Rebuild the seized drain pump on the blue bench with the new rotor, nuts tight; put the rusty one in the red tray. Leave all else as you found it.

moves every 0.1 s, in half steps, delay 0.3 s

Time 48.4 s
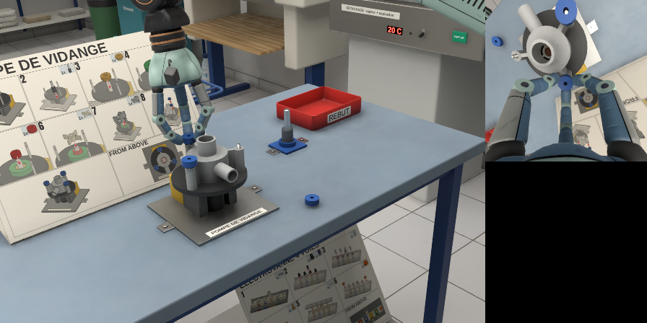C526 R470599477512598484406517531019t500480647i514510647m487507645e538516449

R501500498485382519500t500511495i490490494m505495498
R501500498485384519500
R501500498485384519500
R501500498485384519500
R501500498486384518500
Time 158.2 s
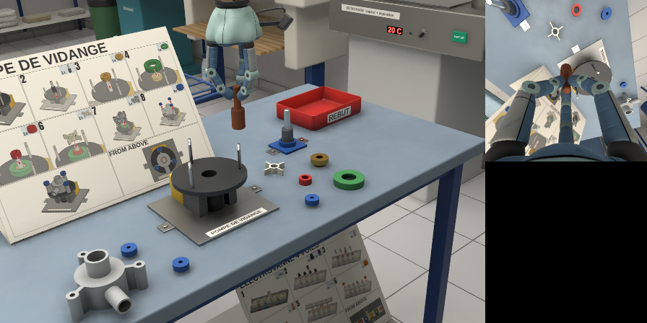C526 R494584491500600500462500407008t500489646i510506647m489507647e562489446

R561500602
R563502603
R563506603
R562512601
R562516601
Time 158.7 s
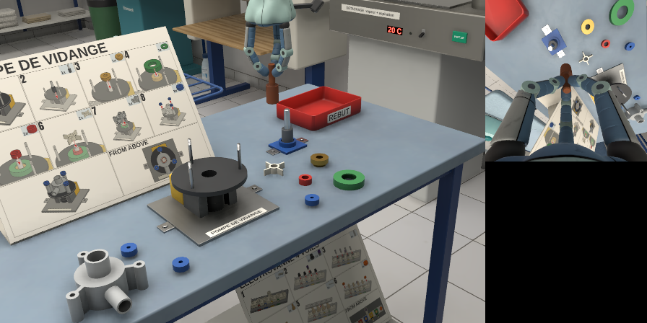C526 R511583519500600499462500407008t500489646i510506647m489507647e567492458

R560524600
R554534590
R542544570
R529548552
R516542529
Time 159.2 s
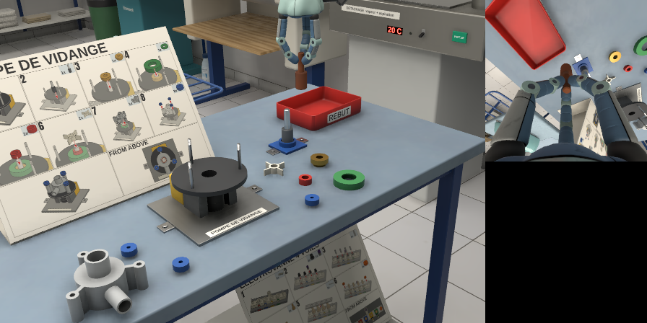C526 R528587546500600499462499407008t500489646i510506647m489507647e571504474

R506532510502500501500
R502518501
hold
hold
hold
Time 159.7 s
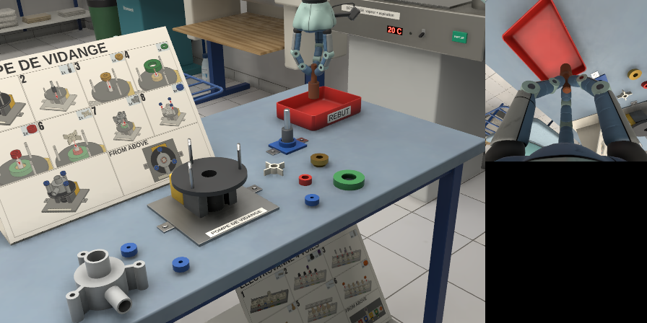C526 R536598558500600499462500407008t500489646i510506647m489507647e573515482

R498514499
R500530500
R500542500
R499542502
R500536500
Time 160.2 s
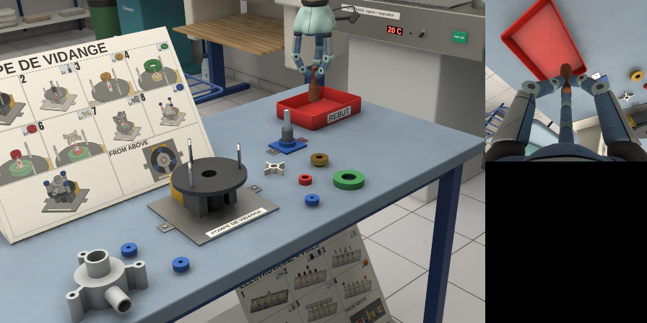C526 R536600558500600500462500407008t500489646i510506647m489507647e573515483

R500526500t500508496i488494493m512493493
R500518500
R500516500
hold
hold
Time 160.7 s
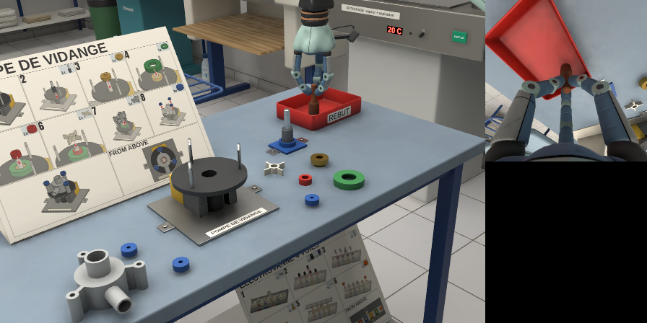C526 R536610558500600500462500407008t500489646i510506647m489507647e572519484

hold
R500502500t500506497i491495495m509495495
Rt500502499i497498498m503498498
Rt500499500i501501500m499501500
Rt500497500i503502500m497502500
Rt500495500i504503500m496503500
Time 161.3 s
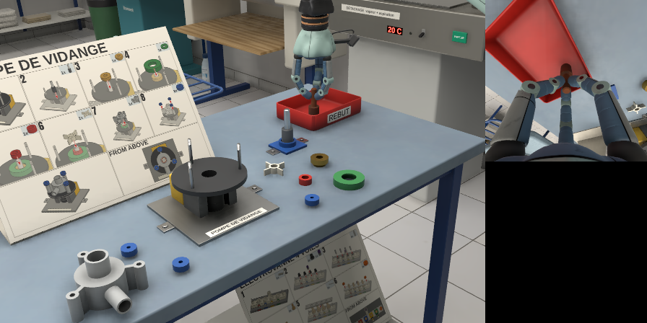C526 R536612559500600500462500407008t500489646i510506646m489506647e572520485

Rt500493500i506503500m495503500
Rt500495500i504502500m497502500
hold
hold
Rm501500500
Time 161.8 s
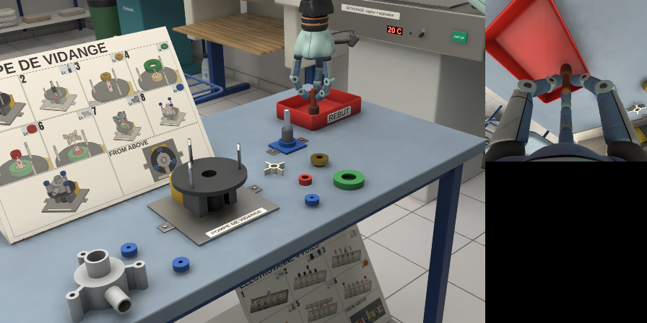C526 R536612558500600500462500407018t500483647i514509646m484509647e572520485

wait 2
R500484500t500498500i502501500m498501500
R500468500
R499456497
R497452494
R487450477
R474450455
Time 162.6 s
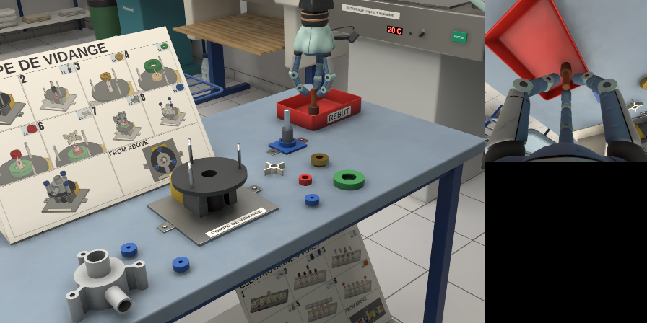C526 R536609559500600500462500407025t500479647i518510646m482510647e572518484

R460462429
R451478413
R446492409
R450502415
R459510428
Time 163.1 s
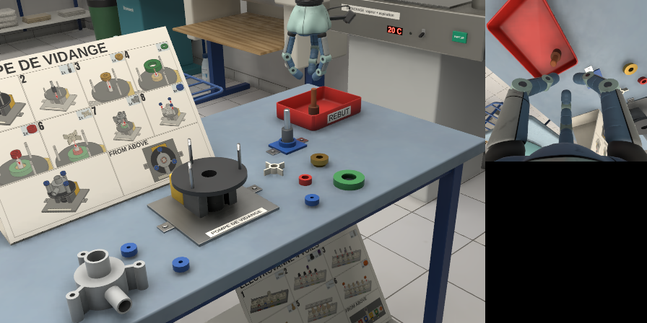C526 R531597549500600500462500407026t500479647i518511646m482511647e571507476

R468514445
R480518465
R490518481
R497512494
hold
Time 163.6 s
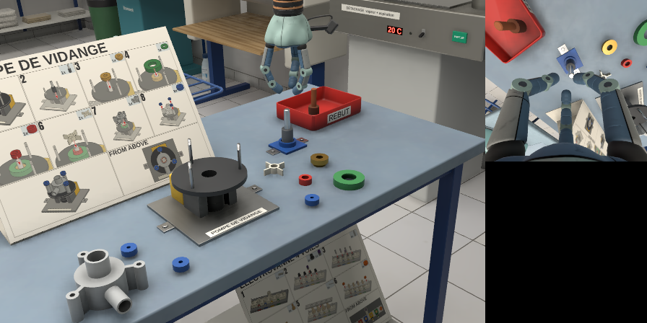C526 R518597528500600500462501407026t500479647i518511646m482511647e567498465

hold
R500500500
R500502500
R502516501
R504532505
R504538505500502500500
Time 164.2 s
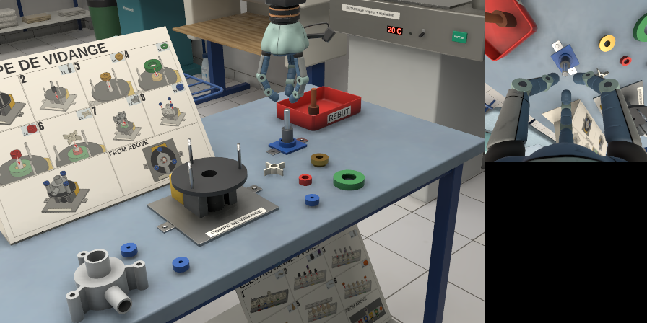C526 R517600526500600500462500407026t500479647i518511646m482511647e566499465

R501536503
R500532500
R500528500
R500516500
hold
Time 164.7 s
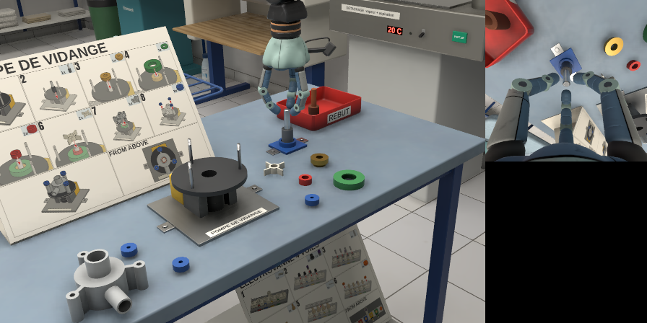C526 R517608526500600500461500408026t500479647i518511646m482511647e565502467

hold
Rt500505500i496497500m504497500
hold
Rt500505500m504497500
Rt500505500i496498500m505497500
Rt500505500i496498500m505498500
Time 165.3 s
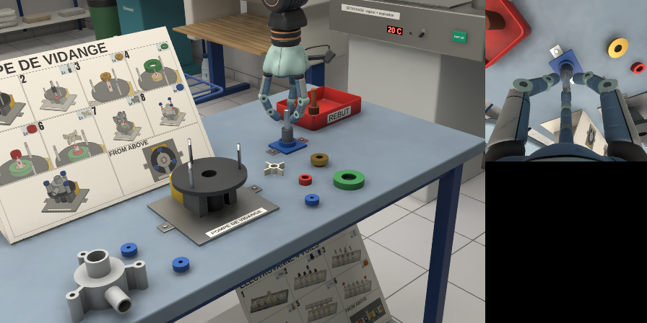C526 R517611526500600500461500408022t500481647i517510647m483510647e564503468

Rt500505500i496498500m505498500
Rt500505500i495498500m505497500
Rt500502499i498499499m503498499
Rt500504497i494496496m507496496
Rt500508495i490494493m511494492
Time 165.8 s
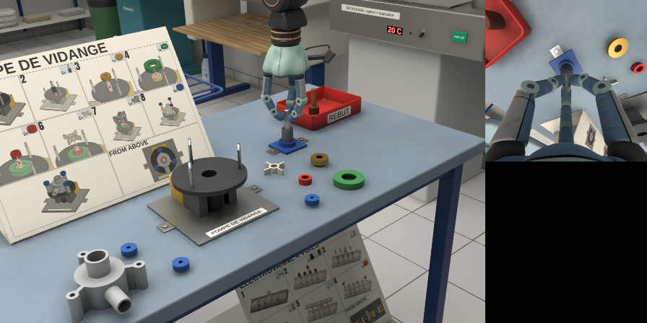C526 R517611526500600500461500408010t500488647i512507647m489507648e564503468

R500498500t500509495i489494493m512493492
R500482500m511494493
R500462500t500505497i493497496m507496496
R501448498
R497440494t500506497i492496496
R484432474t500507497i491495496m509495495
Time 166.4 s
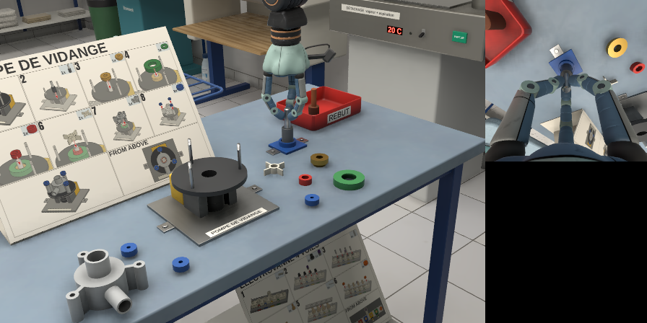C526 R517610526500600500461500408008t500489646i511506646m490506646e564503467

R470428450t500508497i490495495m510494494
R452442423i489494495m511494494
R441458406t500508496i489494494
R434476398
R435488396
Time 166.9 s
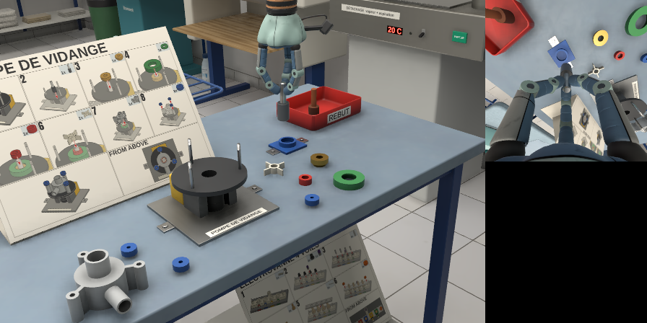C526 R514593521500600500461500408008t500489646i511506646m489506646e567495461

R433494392
R433500395
R433504395
R436508398
R445514412
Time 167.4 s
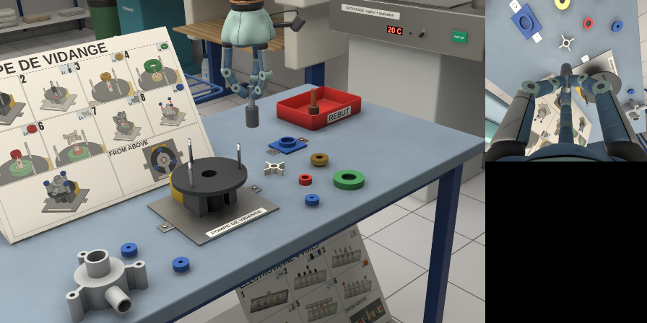C526 R497587494500600501461501408008t500489646i511506646m489506646e562489447

R455520431
R473522456
R485522476
R495512493
R498502499
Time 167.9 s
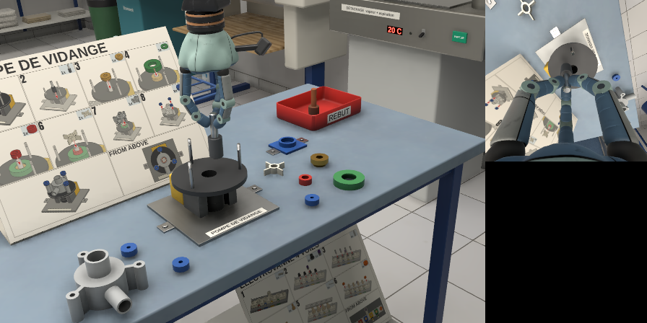C526 R481590469500600501461501408008t500489646i511506646m489506646e555491439

hold
hold
R500500500
R500504500
R498510499
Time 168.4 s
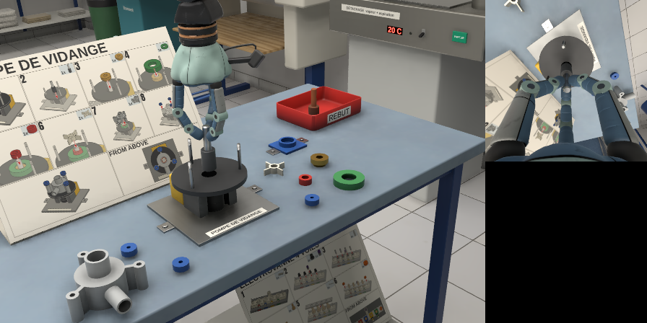C526 R479593466500600500462500408008t500489646i511506646m489506646e553492438

R498512499
R500510500
R500510500
R500510500
R500510500
R500510500
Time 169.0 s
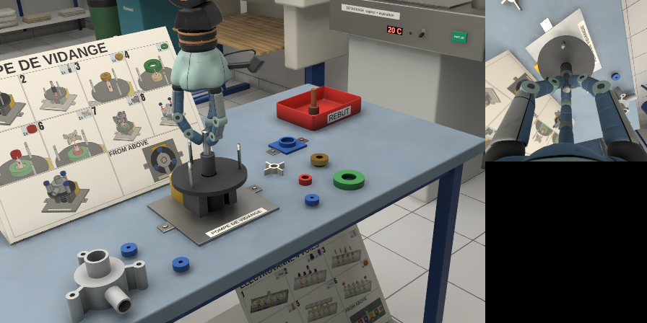C526 R479595466500600500462500408008t500489646i511506646m489506646e552493438

R500512500
R500512500
R500510500
R500510500
R500510500i488495494
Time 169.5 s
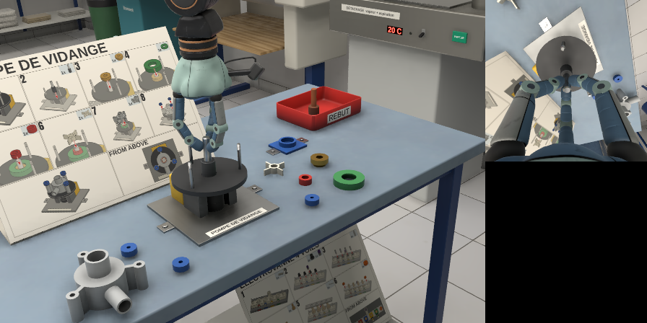C526 R479598466500600500462500408008t500489646i511506646m489506646e551494439

R500512500
R500512500
R500510500
R500510500
R500510500
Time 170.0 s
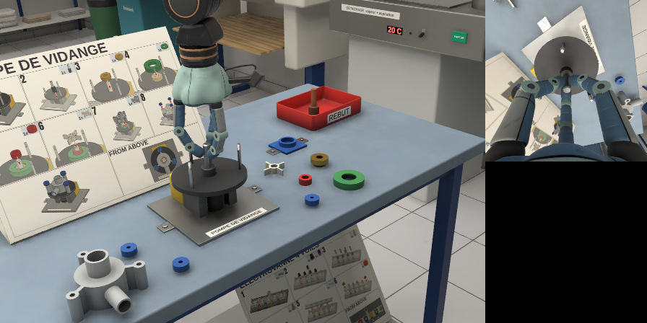C526 R479601466500600500462500408008t500489646i511507646m489506646e550495439

R500510500
R500510500
R499510502
R499510502
R500512500
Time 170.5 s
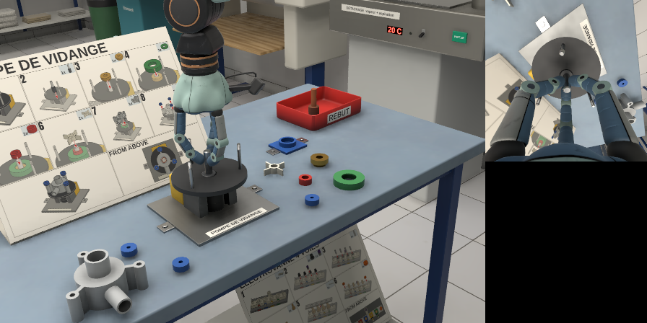C526 R479605466500600500462500408008t500489646i511507646m489506646e549496440

R501510498
R500504500
R500500500
hold
hold
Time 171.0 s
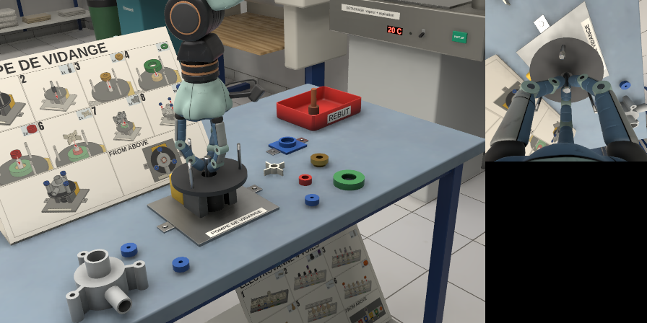C526 R479607466500600500462500408008t500489646i511507646m489506646e548497440

hold
R500500500
hold
Rt500504498i493496496m507496496
Rt500501500i499499500m501499500
Rt500498500i501501500m499501500
Rt500497500i503502500m497502500
Rt500494500i505503500m495503500
Rt500494500i505503500m495503500
Ri503502500m497502500
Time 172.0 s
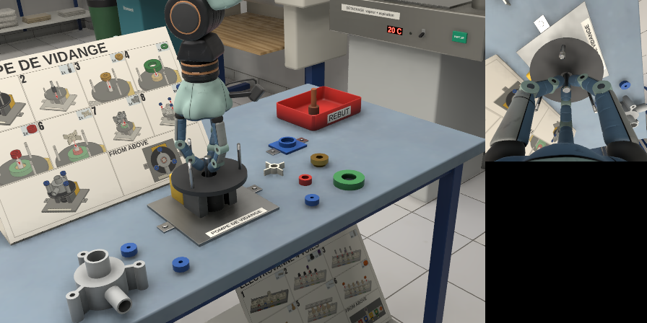C526 R479607466500600500462500408010t500488647i512507647m488507647e548497440

hold
hold
hold
R500482500t500490500i508505500m492505500
R502462501t500488500i510506500m490506500
R505452503i509505500
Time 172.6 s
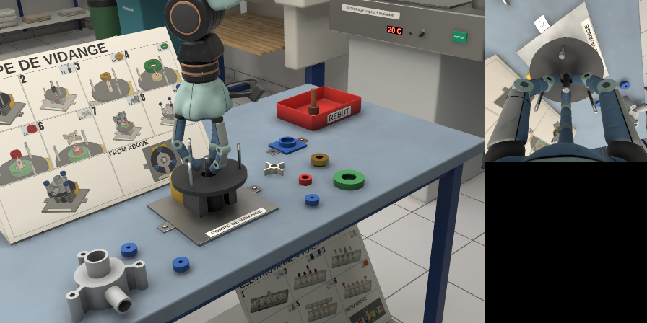C526 R479607466500600500462500408022t500481646i517510646m483510647e548497440

R511452508
R536464526
R563476544498498499500
R585486558
R598492567
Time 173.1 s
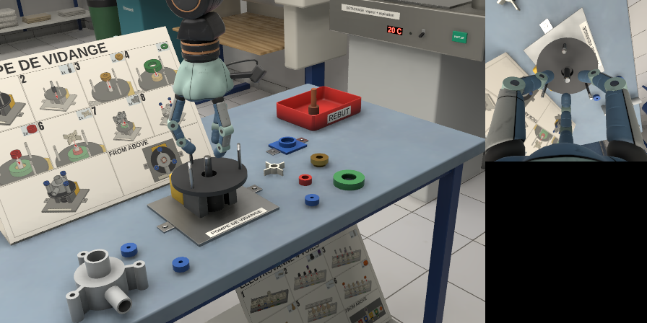C526 R480598467500600500462500408044t500469646i526515646m474515647e552493439

R602496572501500498500
R600502571
R602512572
R599524570
R588546565
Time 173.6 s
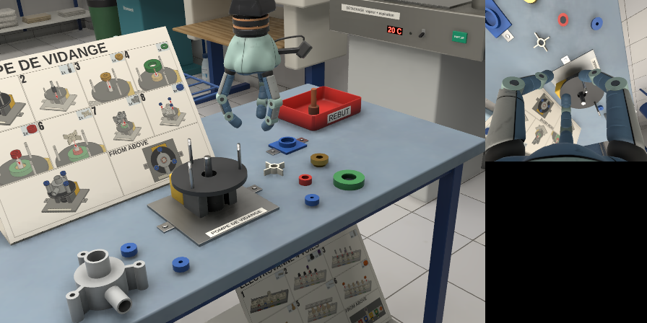C526 R502594482499600500462499407046t500469646i527516647m473515647e565485443

R575564555
R552574539
R530572520
R514558507
R504538502
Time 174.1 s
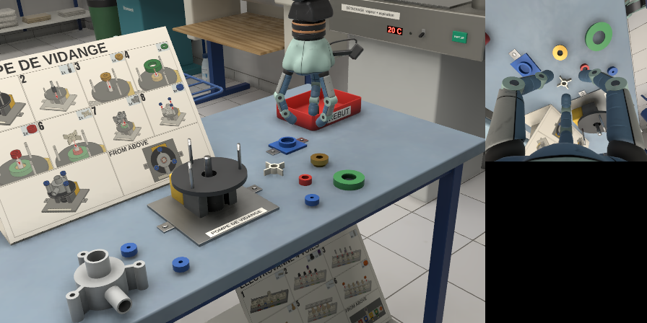C526 R527604500500600499462499407046t500469646i527516647m473515647e573485451

R500520500
hold
R500500500
hold
R500502500
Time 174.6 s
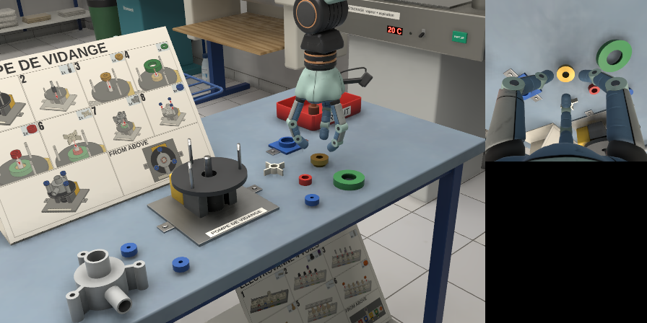C526 R532617503500600500462500407046t500469646i527516647m473515647e570490458

R500512500
R500524500
R499530502
R499530502
R500524500
R500518500
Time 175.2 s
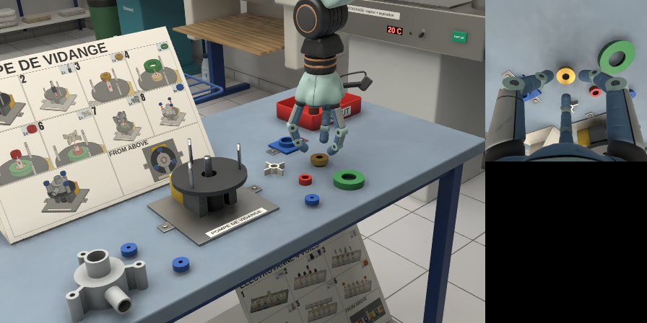C526 R532619503500600500462500407046t500469646i527516647m473515647e569492459

R500510500
R500504500
hold
hold
Rt500505500i496498500m505497500
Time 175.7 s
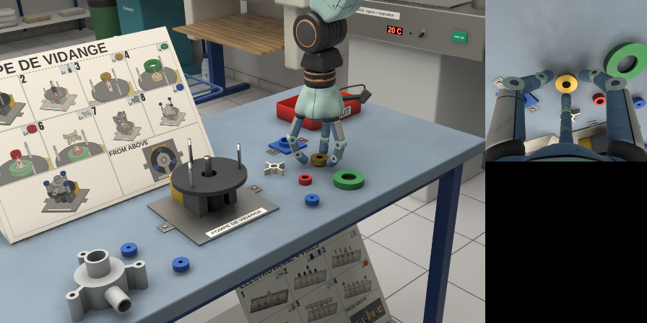C526 R531625503500600500462500407046t500469646i527516647m473515647e567495461

hold
Ri496498500
Rt500505500i496497500m505497500
Ri496497500m505497500
Rt500504500i496497500m505497500
Rt500501500i498499499m502499499
